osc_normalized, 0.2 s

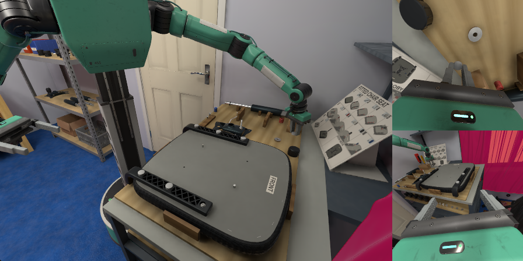R 292 -316 229, 63 73 -26, 76 -65 -1, 110. L 630 646 67, 6 20 -98, -96 29 0, 21. Base. Camera 947 -195 523, -70 51 -51, 59 80 -1

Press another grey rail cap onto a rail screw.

[0.000, 0.000, 0.000, 0.000, 0.000, 0.000, -1.00, 0.019, -0.216, 0.138, 0.000, 0.000, 0.000, 1.00, 0.000, 0.000, 0.000]
